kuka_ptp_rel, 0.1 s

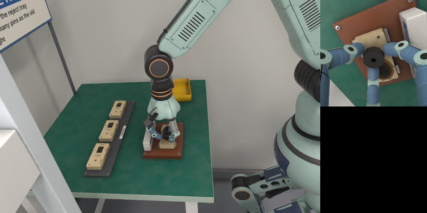R joints -9 13 112 -2 43 61, 410 71 852, 0 1 -100, 64 -77 -1, 30, tips 0 -23 146, 20 12 146, -20 11 146. Torso joints 156. Base. Camera 309 647 1376, 15 -80 -58, -99 -11 -10

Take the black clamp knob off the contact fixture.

PTP_REL {A1 0.00, A2 0.00, A3 0.00, A4 0.00, A5 0.00, A6 -0.82}
GRIP(11.7)
